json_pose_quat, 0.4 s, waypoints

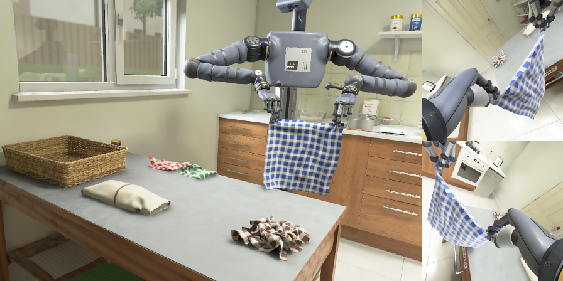R 388 -130 283, 19 8 -98, 90 38 21, 0, tips 14 43 124, 25 51 126, 7 53 127, -10 43 56, -22 42 51. L 406 130 283, 18 -10 -98, -84 51 -21, 0, tips 13 -44 124, 24 -47 125, 6 -51 126, -10 -43 56, -22 -42 51. Base. Camera 1754 -310 463, -98 -6 -21, -7 100 4
{"right": {"position": [0.388, -0.130, 0.283], "rotation": [0.058, 0.551, 0.828, 0.087], "gripper": 0.000, "thumb": [0.014, 0.043, 0.124], "index": [0.025, 0.051, 0.126], "middle": [0.007, 0.053, 0.127], "ring": [-0.010, 0.043, 0.056], "little": [-0.022, 0.042, 0.051]}, "left": {"position": [0.406, 0.130, 0.283], "rotation": [0.053, -0.489, 0.866, -0.089], "gripper": 0.000, "thumb": [0.013, -0.044, 0.124], "index": [0.024, -0.047, 0.125], "middle": [0.006, -0.051, 0.126], "ring": [-0.010, -0.043, 0.056], "little": [-0.022, -0.042, 0.051]}, "base": [0.000, 0.000, 0.000]}

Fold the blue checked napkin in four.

{"right": {"position": [0.389, -0.130, 0.313], "rotation": [0.059, 0.551, 0.828, 0.087], "thumb": [0.020, 0.080, 0.103], "index": [0.017, 0.029, 0.115], "middle": [0.005, 0.032, 0.113], "little": [-0.021, 0.041, 0.051]}, "left": {"position": [0.407, 0.131, 0.314], "rotation": [0.053, -0.489, 0.866, -0.088], "thumb": [0.021, -0.080, 0.102], "index": [0.017, -0.029, 0.115], "middle": [0.004, -0.032, 0.114], "ring": [-0.011, -0.042, 0.056]}, "base": [0.000, 0.000, -0.001]}
